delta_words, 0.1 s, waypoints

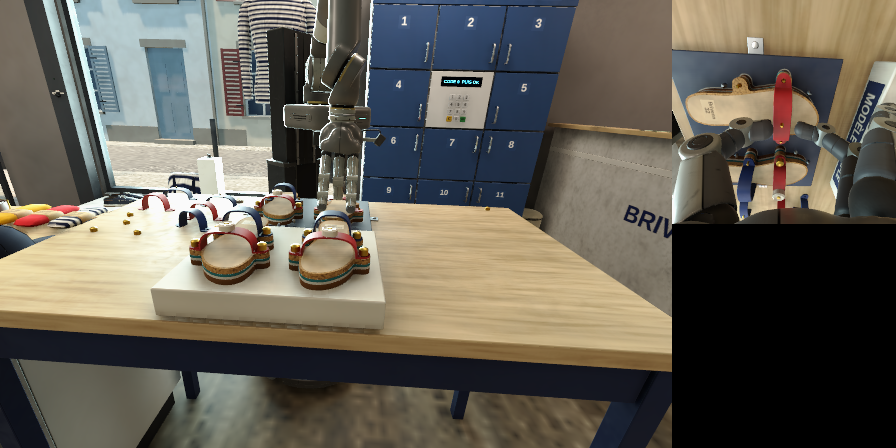R 13 208 737, 0 100 -1, -6 -1 -100, 26, tips 0 -26 158, 30 120 161, 0 23 160, -30 122 159. Base. Camera 284, 1 36 93, 100 -3 0

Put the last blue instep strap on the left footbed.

R left 8 up 16 near 1t500500500i500503497m500500500r500503498 B500500500
